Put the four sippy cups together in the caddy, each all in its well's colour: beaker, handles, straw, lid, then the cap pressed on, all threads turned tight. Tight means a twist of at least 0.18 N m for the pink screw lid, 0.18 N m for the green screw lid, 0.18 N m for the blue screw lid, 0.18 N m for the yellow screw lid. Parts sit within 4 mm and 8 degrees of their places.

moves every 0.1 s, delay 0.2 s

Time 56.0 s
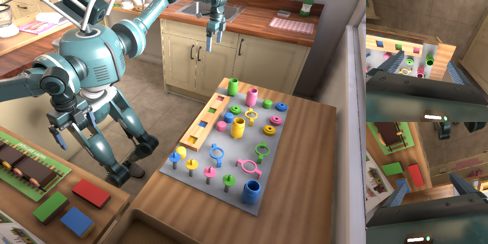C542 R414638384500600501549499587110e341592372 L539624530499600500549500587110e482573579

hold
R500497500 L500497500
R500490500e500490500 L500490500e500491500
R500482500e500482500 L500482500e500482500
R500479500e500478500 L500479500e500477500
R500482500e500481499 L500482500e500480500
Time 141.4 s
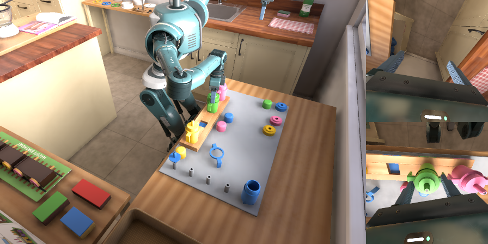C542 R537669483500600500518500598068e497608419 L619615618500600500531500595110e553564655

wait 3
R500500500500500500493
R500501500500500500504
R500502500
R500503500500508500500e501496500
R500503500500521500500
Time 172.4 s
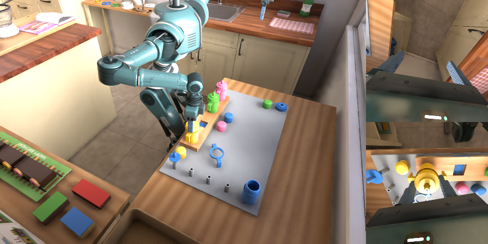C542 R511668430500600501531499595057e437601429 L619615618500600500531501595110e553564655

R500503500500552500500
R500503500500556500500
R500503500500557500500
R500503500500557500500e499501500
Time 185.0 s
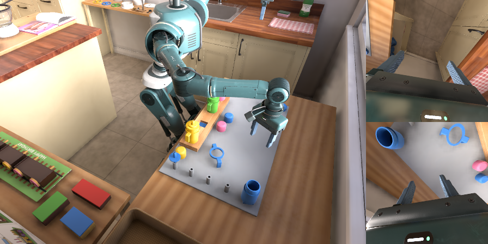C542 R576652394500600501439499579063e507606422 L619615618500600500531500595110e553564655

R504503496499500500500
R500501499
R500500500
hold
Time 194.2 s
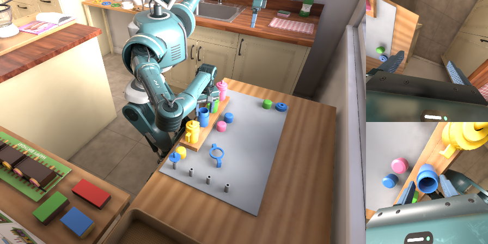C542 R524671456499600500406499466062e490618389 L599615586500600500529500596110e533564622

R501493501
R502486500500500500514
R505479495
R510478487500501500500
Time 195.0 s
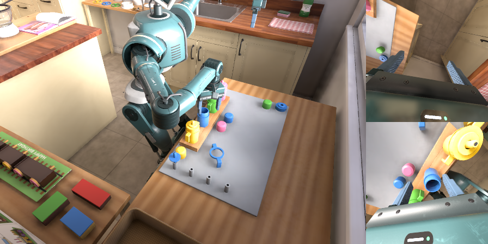C542 R531664446499600501405499470076e485614387 L599615586500600500529500596110e533564622

R513522445500507500500
R507523444500507499500
R501523447499506499500
R497522454499505499500
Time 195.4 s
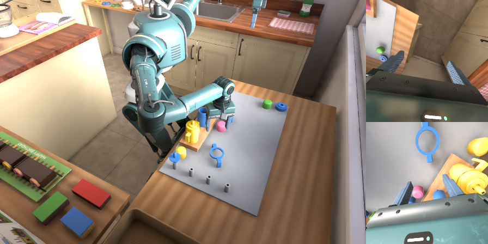C542 R538673424499600501402500480076e474615384 L599615586499600500529501596110e533564622

R497518468499503500500
R497514482
R499507493
hold
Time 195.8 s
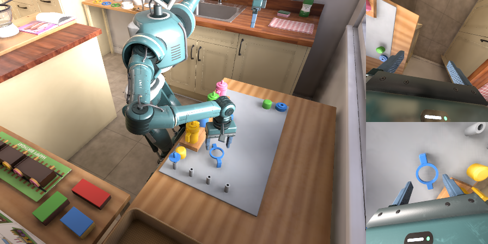C542 R537681410500600501401500484076e467615383 L599615586500600500529500596110e533564622

R500500500
hold
R500501500
R500507500
R500513500500501499500
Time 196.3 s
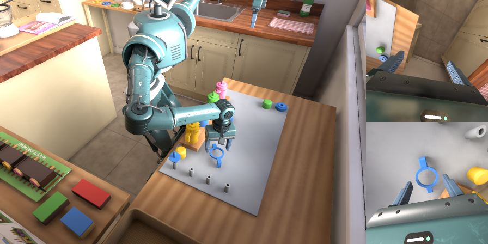C542 R537681409500600500401500485076e467615383 L599615586500600500529500596110e533564622

R500516500
R500515500501500500480e501501500
R500510500e503499500
R501504500500500500500
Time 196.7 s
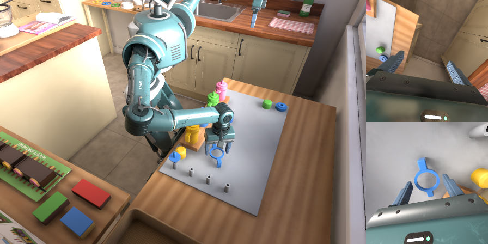C542 R537688409500600501401500485069e467617383 L599615586499600500529500596110e533564622

hold
hold
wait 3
R500492501500499500500
R501483504500496500500
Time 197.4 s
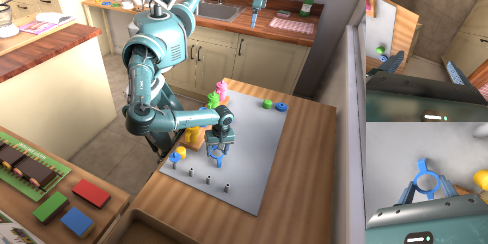C542 R537688409500600501401500485061e468616383 L599615586500600500529500596110e533564622

R503472513500484500500
R504466523500469500500
R503467529500456500500
R502472532500450500500
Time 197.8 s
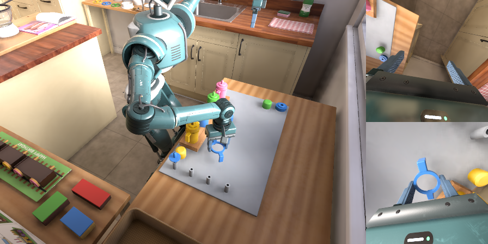C542 R538678414500600501407501463061e469614383 L599615586500600500529500596110e533564622

R500476534500447500500
R498478535500446500500
R495478535500446500500e517494503
R493478535500446500500e517491503
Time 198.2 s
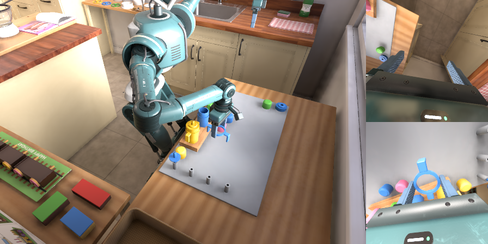C542 R537666429500600501466501406061e476613384 L599615586499600500529500596110e533564622

R490480535500446500500
R487482535500446501500
R483486535500446501500
R481492534500447500500
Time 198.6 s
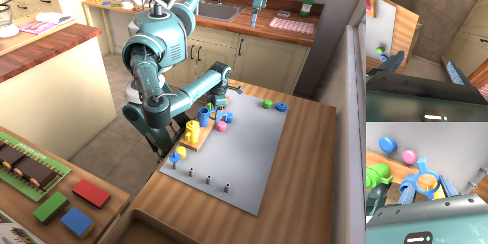C542 R533659442500600500533500406061e483610386 L599615586500600500529500596110e533563622

R480506530501452500500
R482519524500459501500e512507505
R488524515500474501500
R495520507500488500500
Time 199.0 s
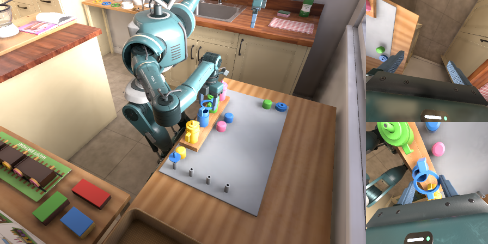C542 R525660454500600500586500448061e490612388 L599615586499600500529500596110e533563622

R498512502501496500500
hold
hold
hold
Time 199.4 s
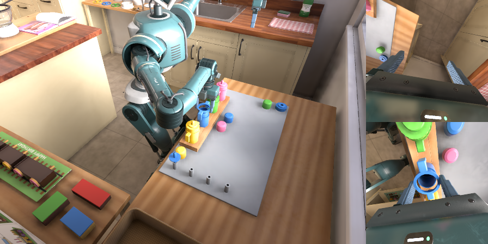C542 R524666456499600501591501459061e490614389 L599615586500600500529500596110e533564622

R500504499500501500500
R500509499
R500515500
R500517500
R500515500
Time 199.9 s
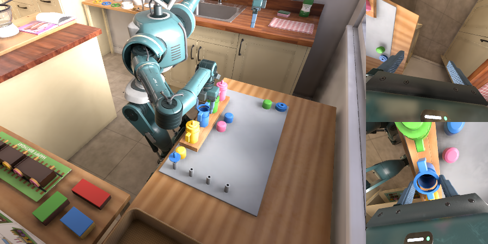C542 R524668456499600501591501458061e490616389 L599615586500600500529500596110e533564622

R500510500
R500505500
R500502500
hold
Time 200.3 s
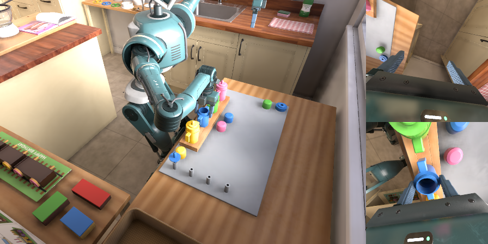C542 R524674456499600501591501458061e489618389 L599615586500600500529500596110e533564622

hold
R500501500500500500515
hold
hold
hold
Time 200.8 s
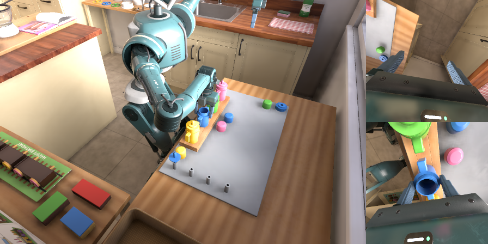C542 R524674456500600501591501458072e489618389 L599615586499600500529500596110e533564622

hold
hold
R500491500
R500481499500500500460
R498466494500502500460
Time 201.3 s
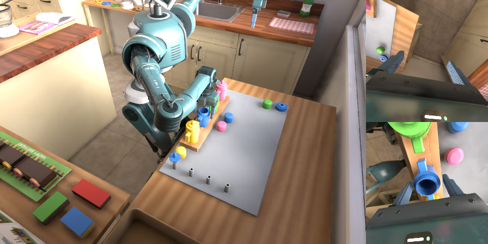C542 R524673456499600501591501458076e489618389 L599615586499600500529500596110e533564622

R494455487500504500460
R487457475500505500462
R480468462500507500500
R474483450500508500500
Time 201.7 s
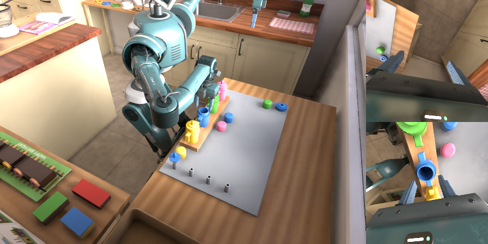C542 R521657451500600501589500454047e483610386 L599615586499600500529501596110e533564622

R471495444500509500500
R470506442500509501500
R470511442499510501500
R470514442499510500500
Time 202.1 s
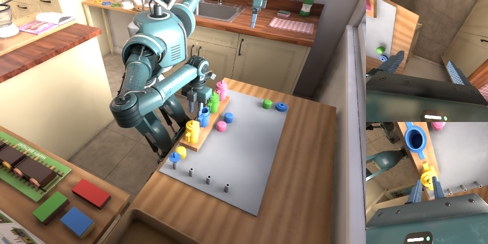C542 R510654429500600501582501443027e450606383 L599615586499600500529501596110e533564622

R470516442500509500500e437493521
R472517445500508500500e451494522
R475517451499506500500e463494519
R481516465499504500500e479495513
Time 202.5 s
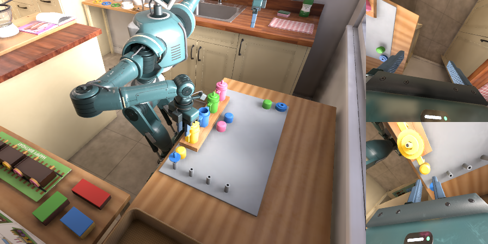C542 R499660405500600502574501433027e424603391 L599615586500600500529501596110e533563622

R489513479
R496507491
R499503497
hold
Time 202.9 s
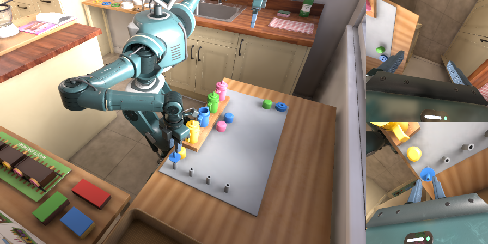C542 R493666395501600501572500431027e418602395 L599615586500600500529500596110e533564622

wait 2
R501504501
R501509501
R500516500500500501500
R500520500
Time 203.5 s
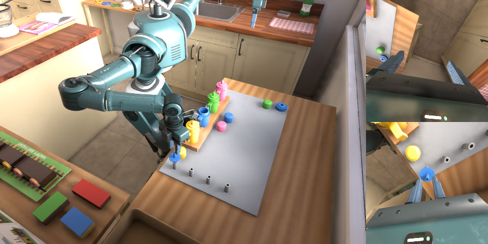C542 R494667395501600501572500431027e419601395 L599615586500600500529500596110e533564622

R500518500
R500512500500500500482
R500506500
R500503500
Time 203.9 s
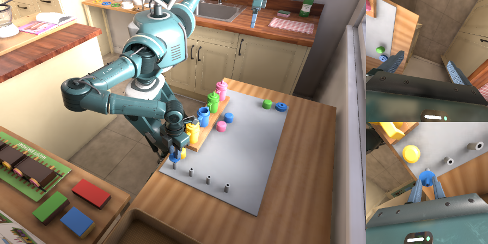C542 R494674395500600501572501431019e420601393 L599615586500600500529500596110e533564622

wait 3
R500501500500500500497
hold
hold
R500493500
R500482500
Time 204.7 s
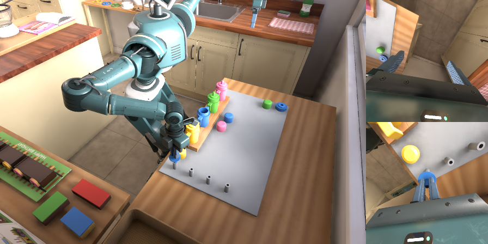C542 R494675395500600501572501431011e421601393 L599615586500600500529500596110e533564622

R501466501
R504454502500501500500
R515453507500505500500e512508492
R527457515500509500500
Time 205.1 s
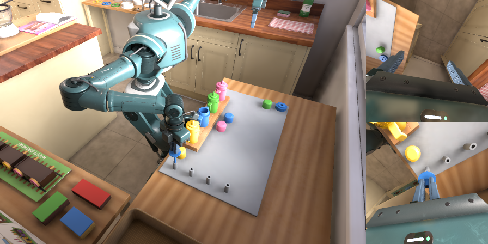C542 R494662395500600501572501430011e419601394 L599615586500600500529500596110e533564622

R539467524500515500500
R545476532500519500500
R546483540500521500500
R543488546500521500500
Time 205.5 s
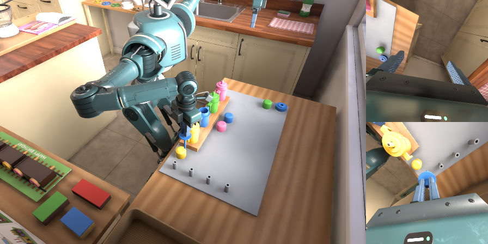C542 R508648404500600500557500418011e436604386 L599615586500600500529500596110e533563622

R536492552500521500500
R528495557500521500500
R518496561501522500500
R511497563501522500500
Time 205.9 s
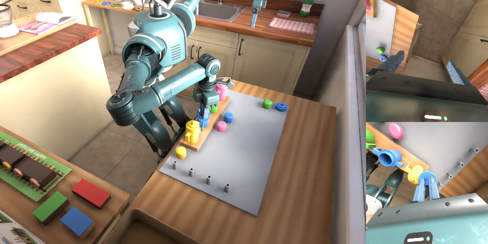C542 R524644429499600500527500404011e464606382 L599615586500600500529500596110e533563622

R503499560500518500500e553495512 Le500500499
R498501554500514500500
R496504539501508499500
R497507524501504500500
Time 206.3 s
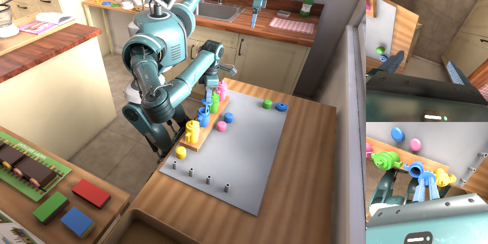C542 R525643450499600500505500400011e487604387 L599615586499600500529500596110e533563622

R498506510
R499502503
hold
hold
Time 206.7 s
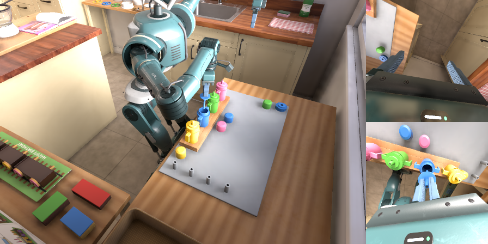C542 R524645456499600500502500400011e493605389 L599615586500600500529500596110e533563622

R500506500
R500514500500500499500
R500525500
R500533499
R500536499
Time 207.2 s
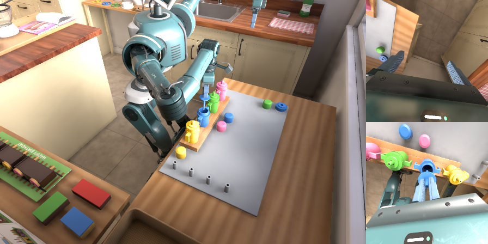C542 R524649456500600500502500400011e492607389 L599615586500600500529500596110e533563622

R500532500
R500524500
R500514500
R500507500
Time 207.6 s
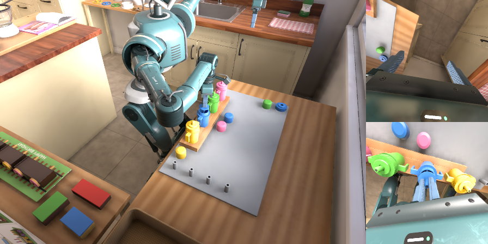C542 R524662456499600501502501400011e490614389 L599615586500600500529500596110e533563622

hold
hold
R500501500500500500516
hold
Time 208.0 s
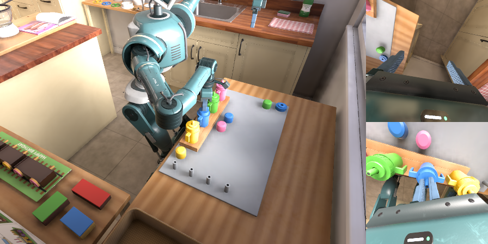C542 R524665456500600501502501400011e490615389 L599615586500600500529500596110e533563622

hold
hold
hold
hold
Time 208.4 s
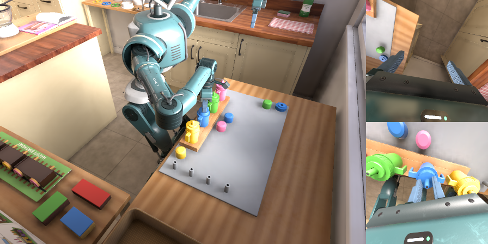C542 R524665456500600501502501400027e490615389 L599615586499600500529500596110e533563622

R500491500
R502482499500500500540
R511477496500500500540
R523477491500500500540e506486501
R540482485e510488503
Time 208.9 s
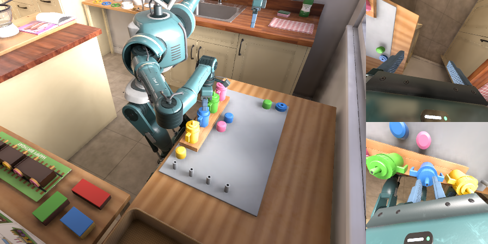C542 R525660456500600501502501400036e491612389 L599615586500600500529500596110e533563622

R555488479
R564493476
R565496475
R565497475
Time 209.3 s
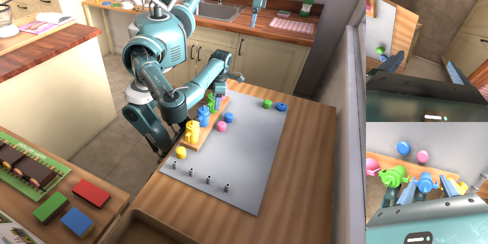C542 R543654449500600501502501400072e497609391 L599615586500600500529500596110e532564621

R565497475
R566497474
R565498475
R560499477
